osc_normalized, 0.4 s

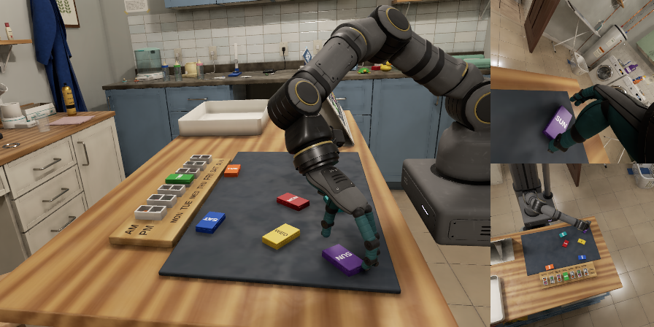R 363 369 41, 0 0 -100, -61 80 0, 76, tips 13 -5 105, 20 83 106, 6 84 106. Base. Camera 418 822 332, 17 -92 -34, -99 -16 -6

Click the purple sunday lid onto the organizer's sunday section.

[0.013, -0.012, -0.115, 0.010, 0.007, 0.015, -0.59, -0.001, 0.045, 0.001, -0.001, -0.035, 0.001, -0.001, -0.045, -0.001, 0.000, 0.000, 0.000]
